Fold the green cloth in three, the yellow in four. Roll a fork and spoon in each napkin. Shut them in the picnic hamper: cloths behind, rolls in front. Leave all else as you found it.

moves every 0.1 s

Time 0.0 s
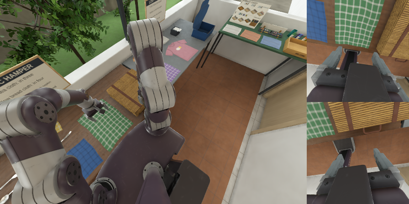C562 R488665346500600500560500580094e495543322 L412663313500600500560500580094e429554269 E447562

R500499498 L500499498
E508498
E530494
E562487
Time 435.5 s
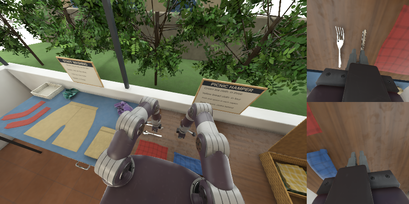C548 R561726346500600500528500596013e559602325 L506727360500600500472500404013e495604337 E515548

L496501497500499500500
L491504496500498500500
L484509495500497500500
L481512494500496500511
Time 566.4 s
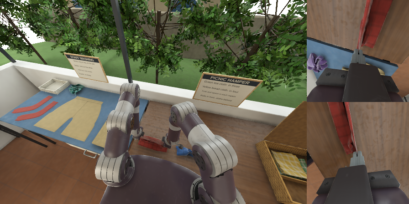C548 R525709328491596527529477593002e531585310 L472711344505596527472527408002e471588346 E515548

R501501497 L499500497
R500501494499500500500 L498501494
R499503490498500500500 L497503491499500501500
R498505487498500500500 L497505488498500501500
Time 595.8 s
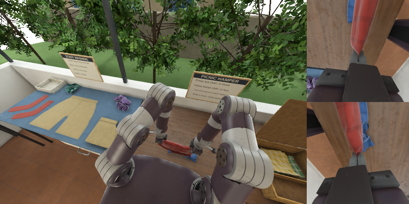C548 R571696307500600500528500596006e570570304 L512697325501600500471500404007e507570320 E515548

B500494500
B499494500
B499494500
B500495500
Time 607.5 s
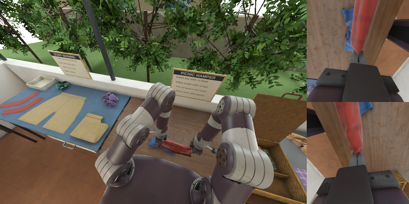C548 R571696307500600500528500596006e570570304 L512697325501600500471500404007e508570320 E515548

B500495500
B500495500
B500495500
B500495500
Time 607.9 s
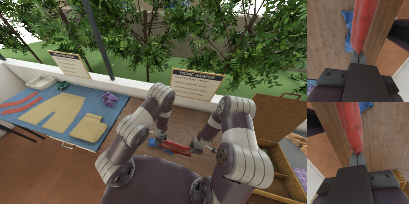C548 R571696307500600500528500596006e570570304 L512697325501600500471500404007e508570320 E515548

B500495500
B499496501
B500496501
B500497500
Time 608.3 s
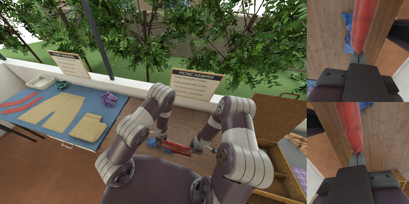C548 R571696307500600500528500596006e570570304 L512697325501600500471500404007e508570320 E515548

B500497499
B500497500
hold
B500498500
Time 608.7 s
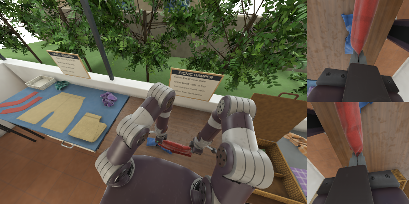C548 R571696307500600500528500596006e570570304 L512697325501600500471500404007e508570320 E515548

hold
hold
hold
hold
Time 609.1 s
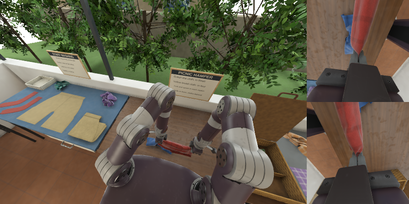C548 R571696307500600500528500596006e570570304 L512697325501600500471500404007e508570320 E515548

B500499500
hold
B500498500
hold
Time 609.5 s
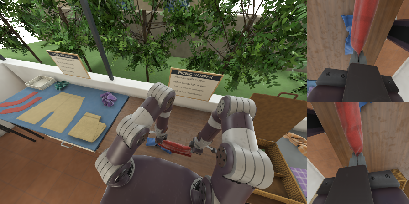C548 R571696307500600500528500596006e570570304 L512697325501600500471500404007e508570320 E515548

B500497500
B499497500
B499497500
B500497500
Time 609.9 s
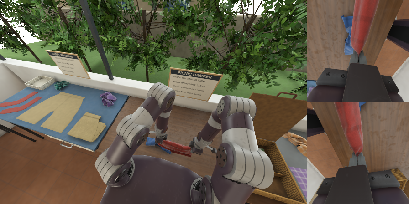C548 R571696307500600500528500596006e570570304 L512697325501600500471500404007e507570320 E515548

B500496500
B500495500
B500495500
B500495500
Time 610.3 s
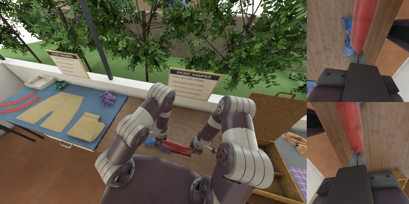C548 R571696307500600500528500596006e570570304 L512697325501600500471500404007e507570320 E515548

B500495500
B500495500
B500495500
B500495500
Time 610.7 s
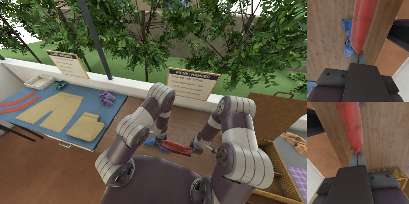C548 R571696307500600500528500596006e570570304 L512697325501600500471500404007e507570320 E515548

B500494501
B499494501
B499494500
B500495499
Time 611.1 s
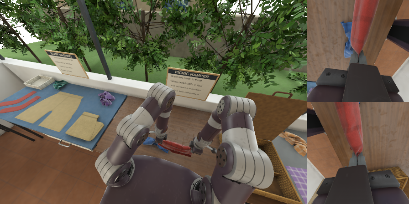C548 R571696307500600500528500596006e569570304 L512697325501600500471500404007e507570320 E515548

B500495500
B500495500
B500495500
B500495500
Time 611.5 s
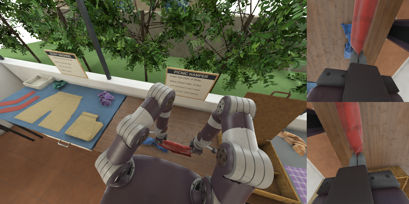C548 R571696307500600500528500596006e570570304 L512697325501600500471500404007e507570320 E515548

B500495500
B500495500
B500496500
B499496500
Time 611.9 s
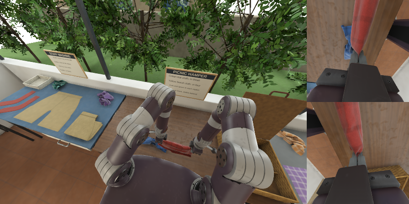C548 R571696307500600500528500596006e569570304 L512697325501600500471500404007e507570320 E515548

B500496500
hold
B500498500
B499498500
